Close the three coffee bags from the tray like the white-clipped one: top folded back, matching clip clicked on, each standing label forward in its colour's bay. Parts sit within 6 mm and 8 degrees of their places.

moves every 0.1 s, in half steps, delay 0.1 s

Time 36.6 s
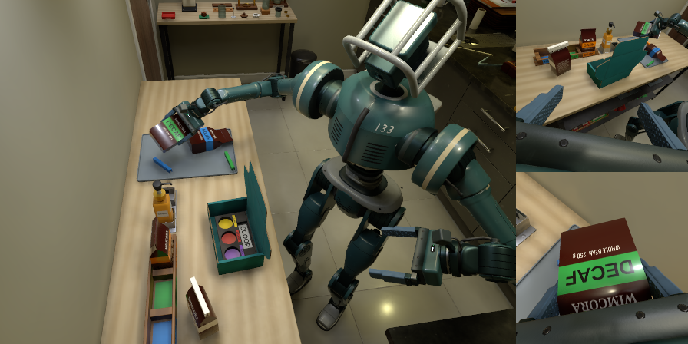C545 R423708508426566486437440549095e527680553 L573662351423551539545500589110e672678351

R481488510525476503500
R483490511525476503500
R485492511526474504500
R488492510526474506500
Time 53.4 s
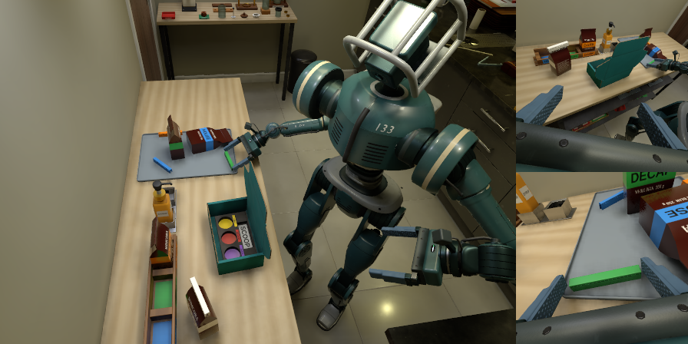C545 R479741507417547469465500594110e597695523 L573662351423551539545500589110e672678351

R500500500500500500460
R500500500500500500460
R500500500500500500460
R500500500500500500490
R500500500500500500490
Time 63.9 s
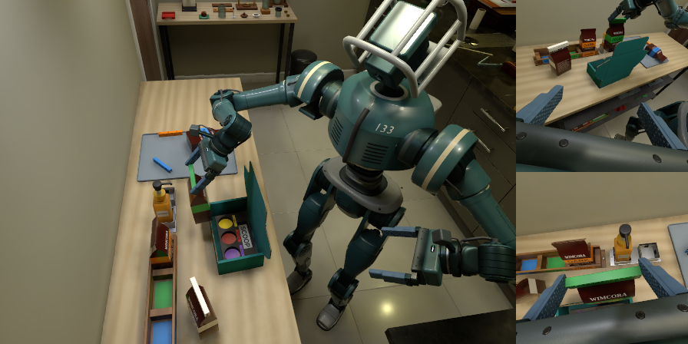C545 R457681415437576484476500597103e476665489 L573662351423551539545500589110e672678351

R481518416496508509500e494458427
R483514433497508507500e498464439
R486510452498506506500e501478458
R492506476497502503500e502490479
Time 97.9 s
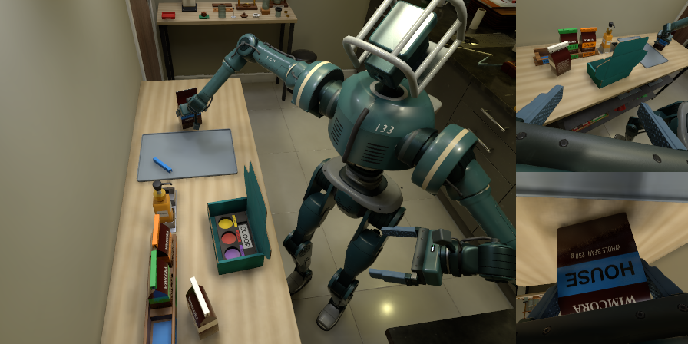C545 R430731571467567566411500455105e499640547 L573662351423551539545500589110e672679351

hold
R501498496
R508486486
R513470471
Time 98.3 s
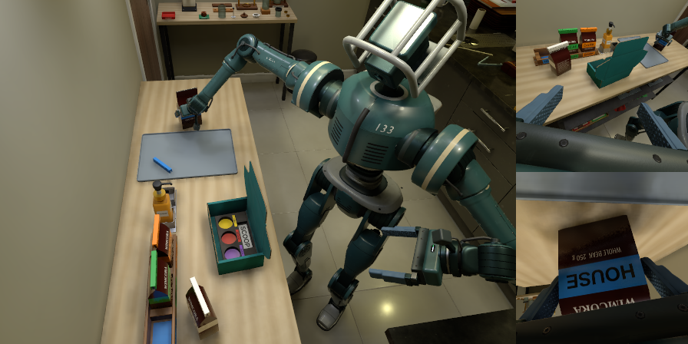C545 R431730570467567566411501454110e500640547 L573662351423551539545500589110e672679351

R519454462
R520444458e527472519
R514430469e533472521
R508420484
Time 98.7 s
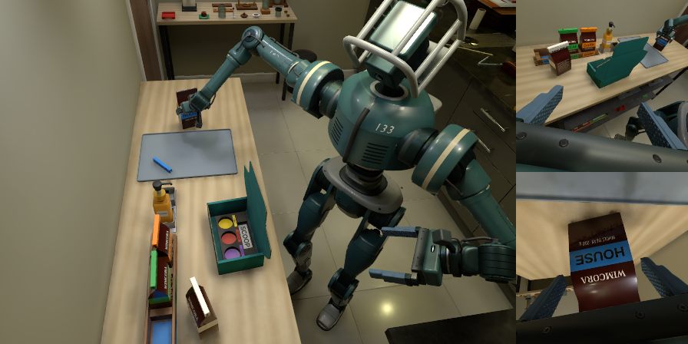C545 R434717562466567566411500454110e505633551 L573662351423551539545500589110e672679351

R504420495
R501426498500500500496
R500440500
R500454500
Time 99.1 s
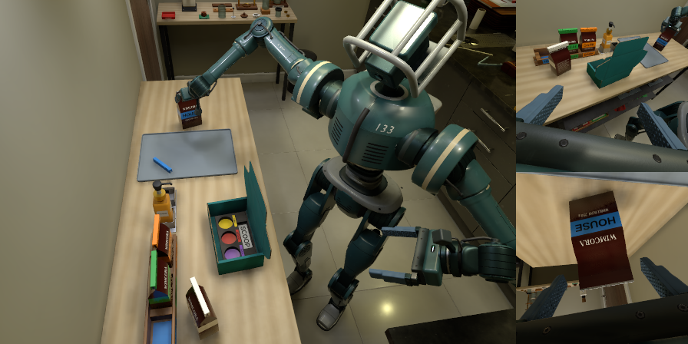C545 R435701561466567566411500454106e512627554 L573662351423551539545500589110e672679351

R500476500500500500496
hold
R497500501500500500496
hold
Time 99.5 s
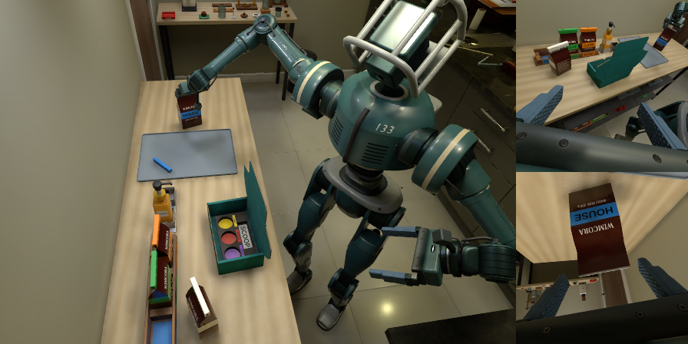C545 R435698561466567566411500454098e513626554 L573662351423551539545500589110e672679351

R500500500500500500496
hold
R500500500500500500496
hold
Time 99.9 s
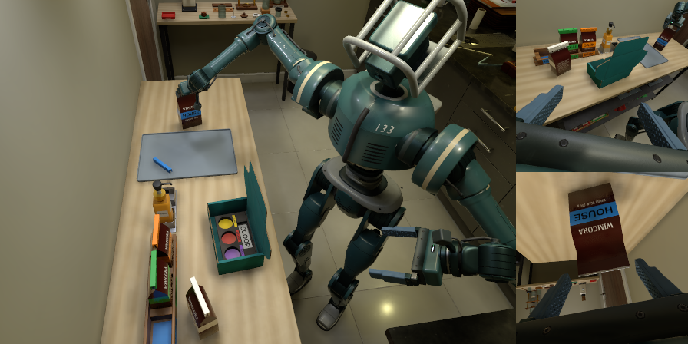C545 R435698561466567566411500454090e513626554 L573662351423551539545500589110e672679351

R500500500500500500496
hold
R500500500500500500496
hold
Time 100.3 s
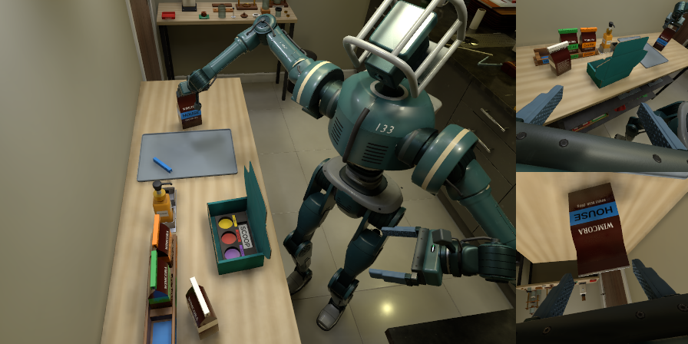C545 R435698561466567566411500454082e513626554 L573662351423551539545500589110e672679351

R500500500500500500496
hold
R500500500500500500496
hold
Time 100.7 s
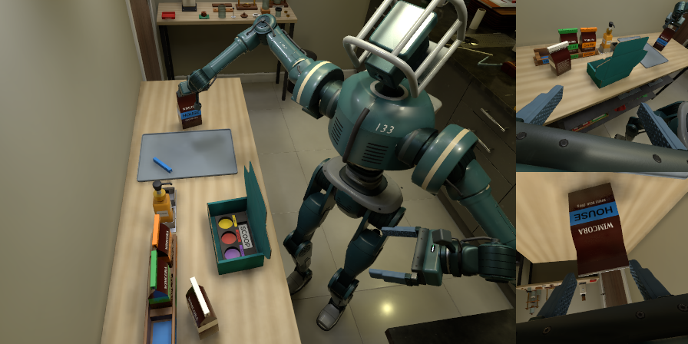C545 R435698561466567566411500454074e513626554 L573662351423551539545500589110e672679351

R500500500500500500496
hold
R498502506500502500496
R490508522
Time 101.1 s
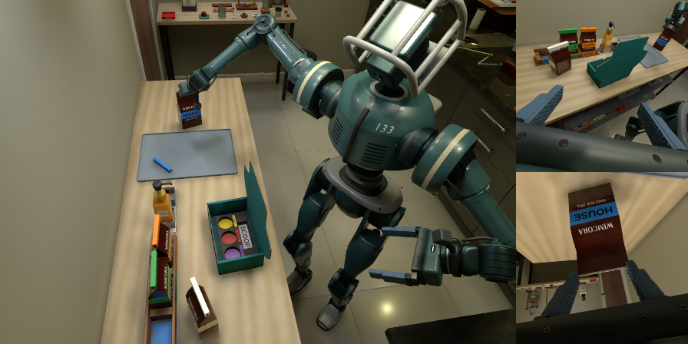C545 R435698561466567566411500454066e513626554 L573662351423551539545500589110e672679351

R483514534
R481514540
R483508539
R485502535498500499500
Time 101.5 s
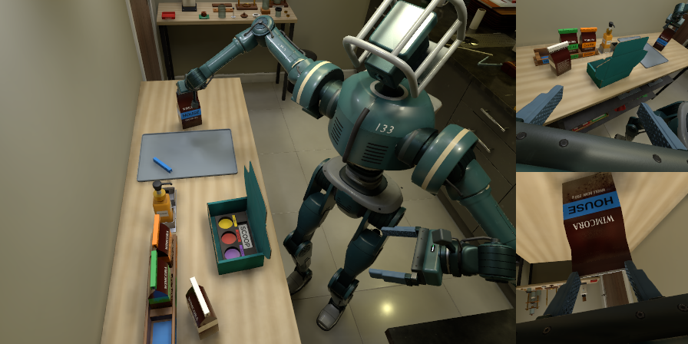C545 R431701569467567566411500455066e511627554 L573662351423551539545500589110e672679351

R487504529494502498500
R489512524486502492500e499512502
R491520518478500490500
R494526510475500488500
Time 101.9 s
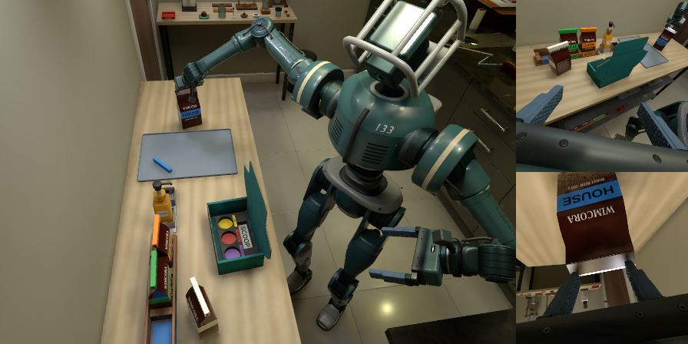C545 R428703575471575559411500455066e511629554 L573662351423551539545500589110e672679351

R499526504475500488500
R501524496478500490500
R502518494484500492500
hold
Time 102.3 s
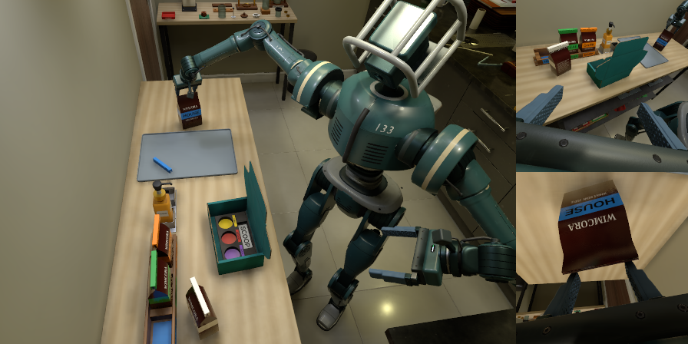C545 R428708574477586545411500455066e509631553 L573662351423551539545500589110e672679351

R501502498498500499500
hold
hold
R503474499
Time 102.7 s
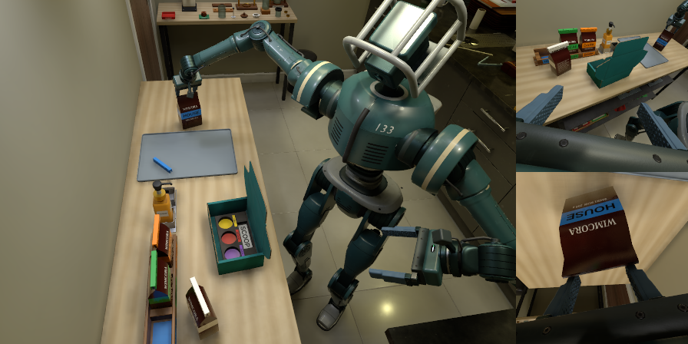C545 R428708574478587545411500455066e509631553 L573662351423551539545500589110e672679351

R500448494500500500540
R492440486492504503540
R478450479484510509540
R462474477478514513533
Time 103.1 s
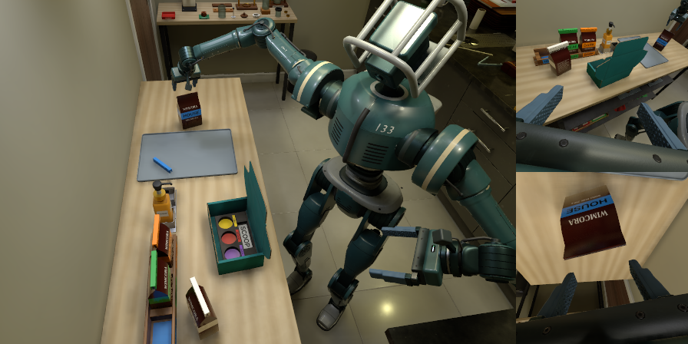C545 R426697571476588540409494458086e512629554 L573662351423551539545500589110e672679351

R452498473475516514500
R451508473475516516500
R451508471473516515500
R456510468471518515500
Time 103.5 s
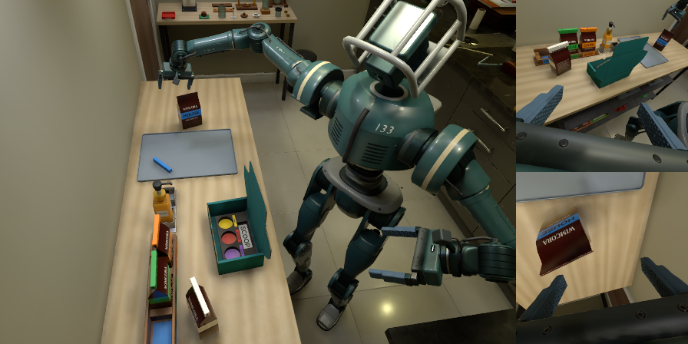C545 R416697565470592525407477473110e506634552 L573662351423551539545500589110e672679351

R461514462472518513500
R467516457472518511500
R473520453470516510500
R479524449469516508500
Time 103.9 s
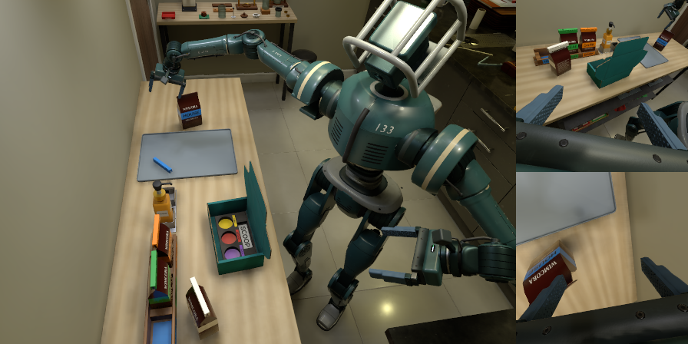C545 R408701554465593506407465495110e502638549 L573662351423551539545500589110e672679351

R483526444469518508500
R485526443468518505500
R488526442468516505500
R488526442468516505500
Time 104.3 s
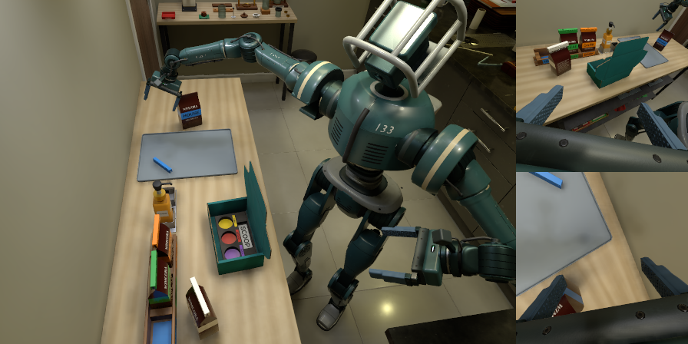C545 R405706543461592490408463513110e500640547 L573662351423551539545500589110e672679351

R490528443469516503500
R492530441469516503500
R497530441469516503500
R503530441467516502500
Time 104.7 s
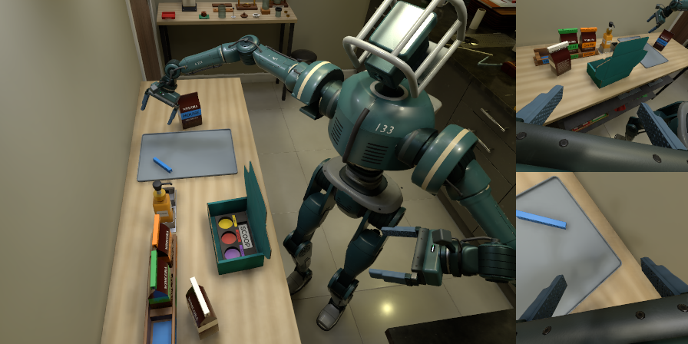C545 R403713530457586474412467534110e498642546 L573662351423551539545500589110e672679351

R505532442468516501500
R509534442468516501500
R515536439468514501500
R519538439467514498500
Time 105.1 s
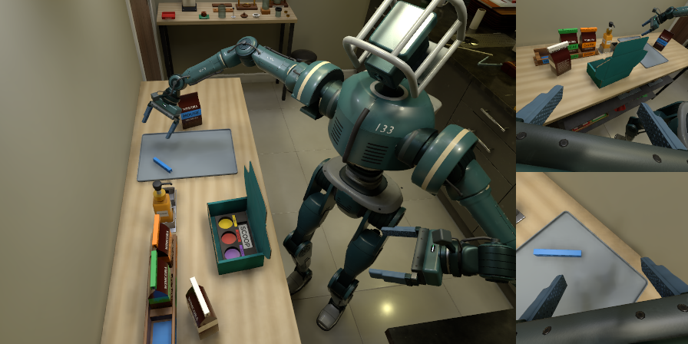C545 R406721515453577457418479553110e498643546 L573662351423551539545500589110e672679351

R524538438467512496500
R527536442469512497500
R526534450472512496500
R524528460476508495500
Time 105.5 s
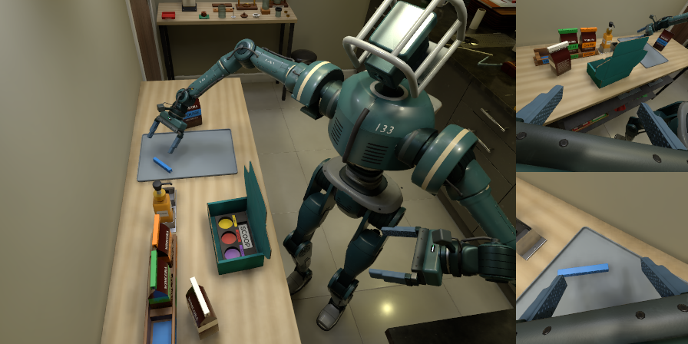C545 R411728504451568446422493563110e497645544 L573662351423551539545500589110e672679351

R518522469482506497500
R510512485490504498500
hold
R498498499
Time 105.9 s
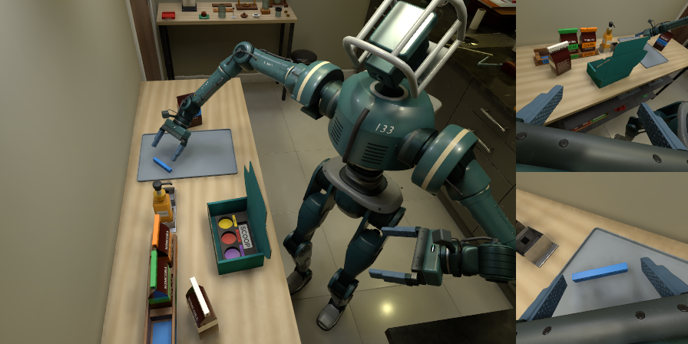C545 R414732500450564442424500565110e496646544 L573662351423551539545500589110e672679351

hold
R499500497
R497510486
R491522473500498500500
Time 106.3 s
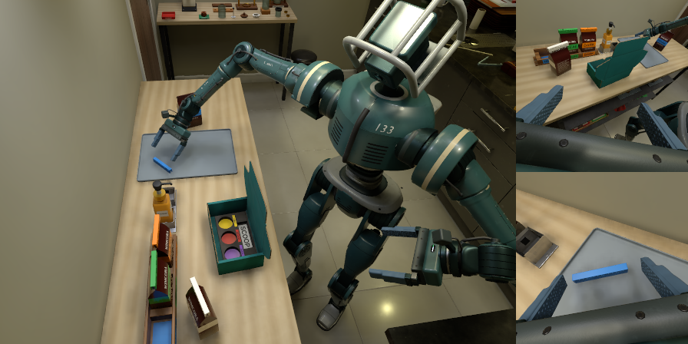C545 R413732499450564442424500565110e495647543 L573662351423551539545500589110e672679351

R490530470
R491530477
R496530488
R498528495e487516482
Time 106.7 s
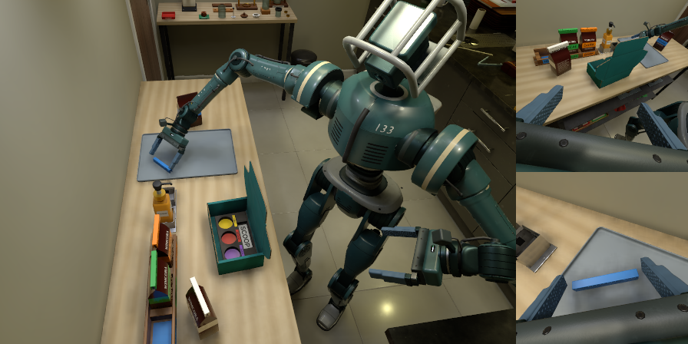C545 R411739494451564441424500564110e492652539 L573662351423551539545500589110e672679351

R499516497e490508488
Re497500497
R502500501
hold
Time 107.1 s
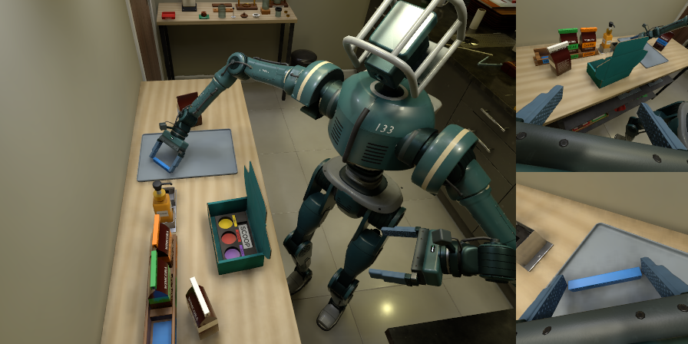C545 R411741494451564441424500565110e491653537 L573662351423551539545500589110e672679351

R500500500
R500500500500500500460
R500500500500500500460
R500500500500500500460
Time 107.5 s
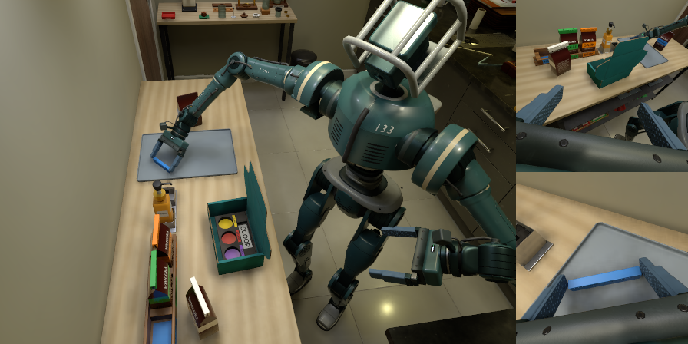C545 R411741494451564441424500565103e491653537 L573662351423551539545500589110e672679351

R500500500500500500490
R500500500500500500490
R500500500500500500490
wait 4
R500474500
R497448501499504502500
R493432508497514503500
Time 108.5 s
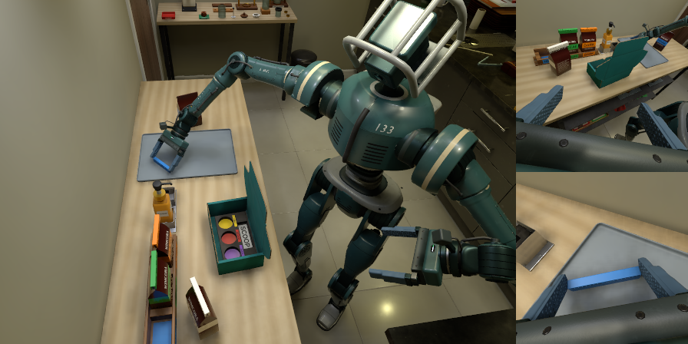C545 R411737494450564442424500565103e493650540 L573662351423551539545500589110e672679351

R489426513493522502500
R487432518492530503500
R484440520492534505500
R483444521490536505500
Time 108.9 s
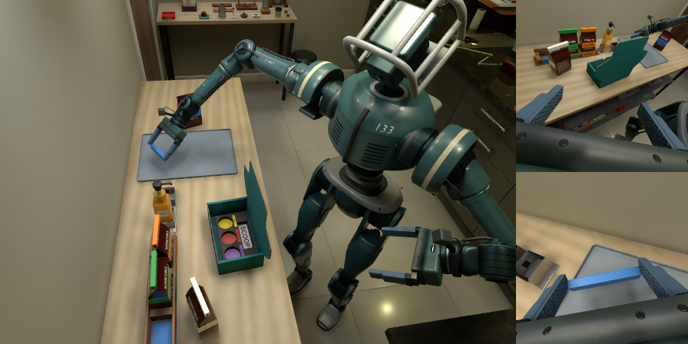C545 R409722497438560449437501578103e499643547 L573662351423551539545500589110e672679351

R484442526489536506500
R486444531488534508500
R489446539486532510500
R493448547482530513500
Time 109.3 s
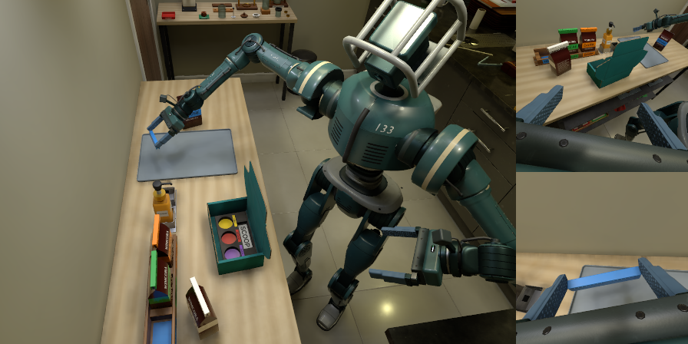C545 R406710504424553463460507591103e507642553 L573662351423551539545500589110e672679351

R495452552482526514500
R499456559478522517500
R501460565477520521500
R505464566476518523500
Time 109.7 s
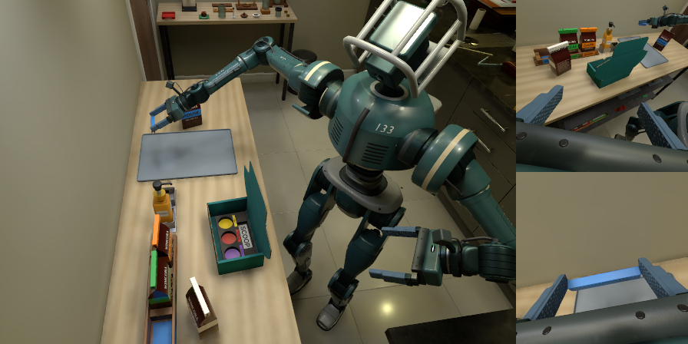C545 R405699517412538472477517596103e520653559 L573662351423551539545500589110e672679351

R506466569476516523500
R507466571477518521500
R510468574478520519500
R515472574479524516500
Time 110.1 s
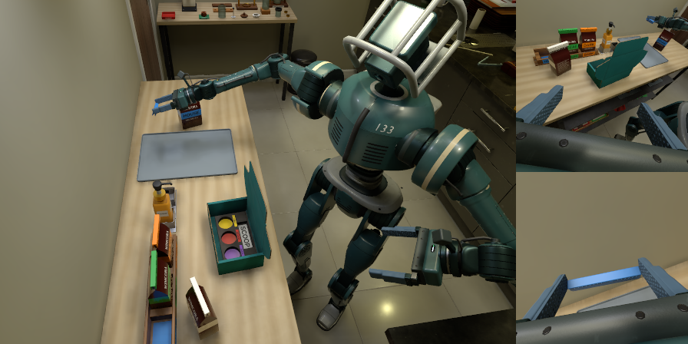C545 R407691535403517481488533593103e532669560 L573662351423551539545500589110e672679351

R517478573481528510500
R520484565484532502500
R523490558489534496500
R525498546495534490500e515482510
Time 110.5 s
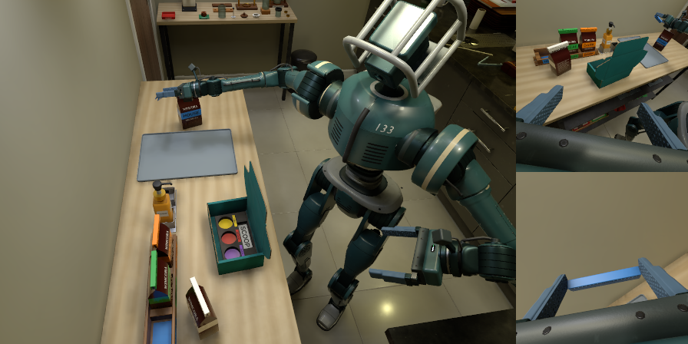C545 R411687548401513500505544590103e540675559 L573662351423551539545500589110e672679351

R525504535498534484500e506470513
R524508526499532480500
R524510520500530477500
R526512516503528475500
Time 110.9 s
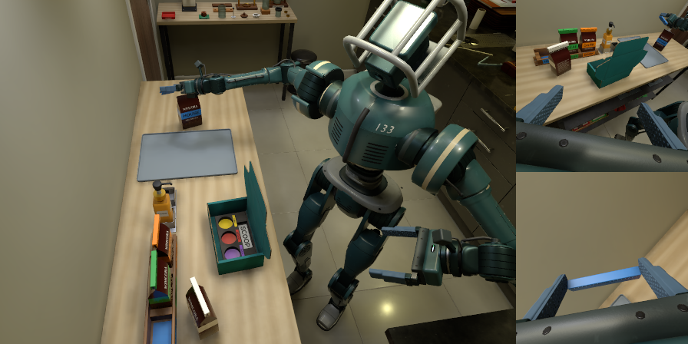C545 R416689555406525523533543584103e539667562 L573662351423551539545500589110e672679351

R525514512503528475500
R526514510503528475500
R526514510501526475500e473484498
R526514510502526473500e471486497
